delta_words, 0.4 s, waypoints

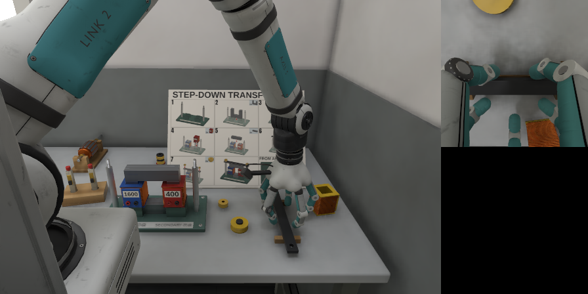R 168 453 573, 6 100 0, 80 -5 60, 70, tips 0 -43 146, 41 -13 146, 25 35 146, -25 35 146, -41 -13 146. Base. Camera 486, 0 43 90, 100 -1 0

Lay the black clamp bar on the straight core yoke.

R down 3 tipaway 0 close 5t500503500i497501500m498497500r502497500l504501500 B500500500
